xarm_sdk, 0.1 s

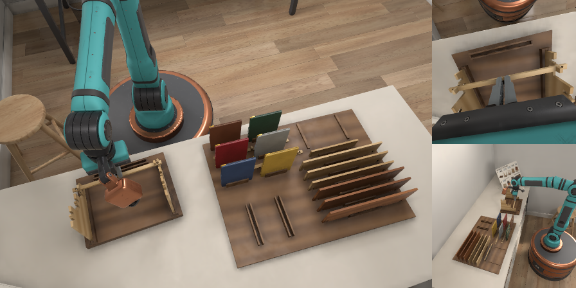R 521 -230 107, 0 0 -100, 14 99 0, 5. Base. Camera 998 -154 930, -45 23 -86, 47 88 -1
arm.set_servo_cartesian([520.9, -230.3, 106.6, -179.9, 0.1, 172.2])
arm.set_gripper_position(36)
base.move(0.0, 0.0, 0.0)

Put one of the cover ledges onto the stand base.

arm.set_servo_cartesian([520.6, -230.5, 100.9, -179.8, 0.2, 172.2])
arm.set_gripper_position(3)
base.move(-0.1, 0.0, 0.0)
